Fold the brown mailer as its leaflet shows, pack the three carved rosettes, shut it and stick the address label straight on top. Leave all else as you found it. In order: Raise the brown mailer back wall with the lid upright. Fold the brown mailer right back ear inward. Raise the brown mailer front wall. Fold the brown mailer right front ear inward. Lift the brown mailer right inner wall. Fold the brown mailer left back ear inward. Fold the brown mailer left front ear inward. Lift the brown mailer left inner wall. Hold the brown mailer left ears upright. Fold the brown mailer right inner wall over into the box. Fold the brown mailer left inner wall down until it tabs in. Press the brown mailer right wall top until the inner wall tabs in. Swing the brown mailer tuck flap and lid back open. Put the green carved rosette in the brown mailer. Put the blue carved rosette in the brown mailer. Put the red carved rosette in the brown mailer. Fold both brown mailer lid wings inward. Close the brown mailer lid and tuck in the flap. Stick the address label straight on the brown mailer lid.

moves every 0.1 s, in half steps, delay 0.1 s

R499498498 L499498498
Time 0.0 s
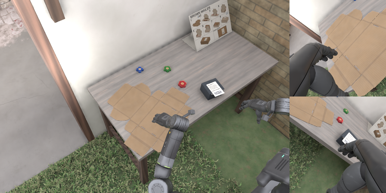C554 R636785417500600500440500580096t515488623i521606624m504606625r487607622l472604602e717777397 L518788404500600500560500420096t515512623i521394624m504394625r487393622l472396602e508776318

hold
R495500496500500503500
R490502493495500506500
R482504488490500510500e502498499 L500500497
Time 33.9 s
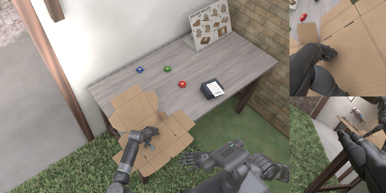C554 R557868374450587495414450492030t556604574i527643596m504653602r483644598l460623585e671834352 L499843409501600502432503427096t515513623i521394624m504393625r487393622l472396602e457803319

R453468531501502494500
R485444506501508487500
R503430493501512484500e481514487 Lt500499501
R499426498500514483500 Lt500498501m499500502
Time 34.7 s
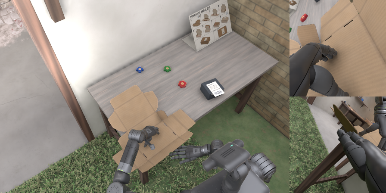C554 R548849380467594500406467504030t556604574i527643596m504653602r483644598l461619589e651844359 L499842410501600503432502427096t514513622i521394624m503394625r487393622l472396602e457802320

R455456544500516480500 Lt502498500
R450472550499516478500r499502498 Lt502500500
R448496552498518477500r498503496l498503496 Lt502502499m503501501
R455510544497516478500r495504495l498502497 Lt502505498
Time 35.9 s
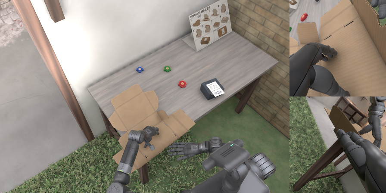C554 R549847380466594502406466503030t556604574i527643596m504653602r479647594l460623585e656842358 L499843410501600503432503426096t516516621i521394624m505391625r487393622l472396602e457803319

R573496544500492490500e567452536 Lm501508502
R575494547499494488500e563448534 Lt499497502
R576494544499494488500e561446530 Lt500496503m500508503
R576494544499492488500e560442526
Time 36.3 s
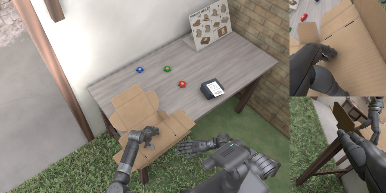C554 R564847388471596500404471498030t556604574i527643596m504653602r482645597l460623585e670831364 L499843410501600503432503426096t515516621i521394624m506392625r487393622l472396602e457803319

R574494545501492487500e554442520 Lt500496502m500509503
R571494545499494488500e546446516 Lt501495501m500509502
R545496529500496493500e530466511 Lt501495502
R518498512 Lm499510502
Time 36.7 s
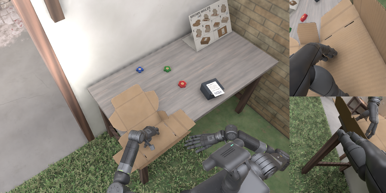C554 R579846397478598499403478493030t556604574i527643596m504653602r482645597l460623585e679821368 L499843410501600503432503427096t515515622i521394624m505392625r487393622l472396602e457803319

Lt500495502
hold
Lt501495501
Lt501494501
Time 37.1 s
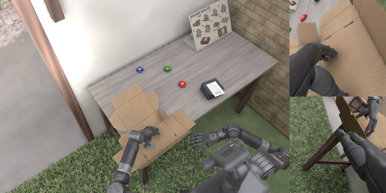C554 R580846397479598499403479493030t556604574i527643596m504653602r482645597l460623585e679821368 L499843410501600503432503427096t515513623i521394624m504392625r487393622l472396602e457803319

hold
R498502501 Lm500511501
Lt501496501
hold
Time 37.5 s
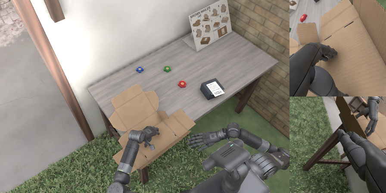C554 R580846397479598499403479493030t556604574i527643596m504653602r482645597l460623585e679821368 L499843410501600503432503427096t515511623i521394624m504392625r487393622l472396602e457803319

Lt501497502m499511502
hold
Lt501497501
hold
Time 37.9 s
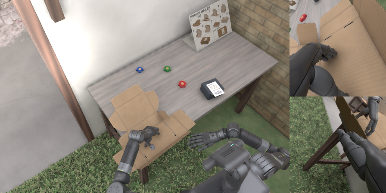C554 R580846397479598499403479493030t556604574i527643596m504653602r482645597l460623585e679821368 L499843410501600502432503427096t515512623i521394624m504394625r487393622l472396602e457803320

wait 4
R513504535500502490500 Lt501498500
R524504569501504484500
R517492586501504487500 Lt501497500
R498478580 Lt501496501m500511503
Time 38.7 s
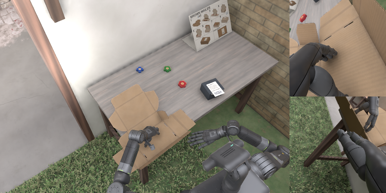C554 R583847406485599499401485494030t556604574i527643596m504653602r482645597l460623585e678819374 L499843410501600503432503427096t515511623i521394624m504394625r487393622l472396602e457803319

R478470572500494500500
R463470566500486500500
R447470557500480500500 Lm500510502
R437472545500478500500
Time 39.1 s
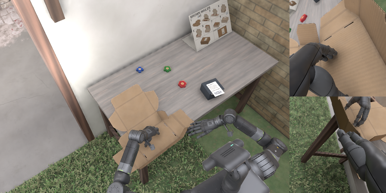C554 R578841420486599498402486488030t556604574i527643596m504653602r483644598l460623585e667819387 L499843410501600503432503427096t515511623i521394624m504394626r487393622l472396602e457803319

R427476528500478500500
R422482511501478502500
R422490487501476502500m499502499
R430500467500476500500 Lm500509501
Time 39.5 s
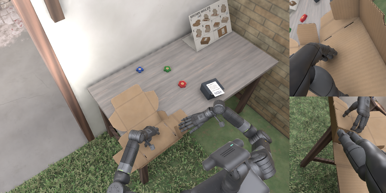C554 R564837424487599496405486473029t556604574i527643597m505652603r482645597l460623585e650821397 L499843410501600503432503427096t516511623i521394624m504394626r487393622l472396602e457803319

R447512447500478500500i500500501
R468518444500486500500
R496504488501500502500i501500500m500500499 Lm500508502
R521486539501514502500i501500500
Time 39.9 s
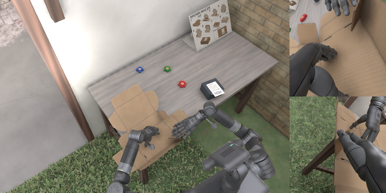C554 R555839415487599494409486461030t556604574i526643598m504654602r482645597l460623585e645823398 L499843410501600503432503427096t515511623i521394624m504395625r487393622l472396602e457803319

R548482554500526503500m500500499
R568496533497532507500i500500499e569498466 Lm499507502
R581508506498534511500m500500501e593504438
R585514491499534513500e603500424
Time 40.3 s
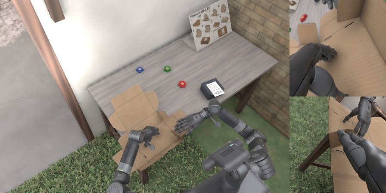C554 R564837423483598496404483478030t556604574i527643597m504654601r482645597l460623585e657822392 L499843410501600503432503427096t516510623i521394624m504395625r487393622l472396602e457803319

R586514486498534511500e603492417
R580514485498532511500
R552508490499520506500m500500499 Lm500506501
R521506495
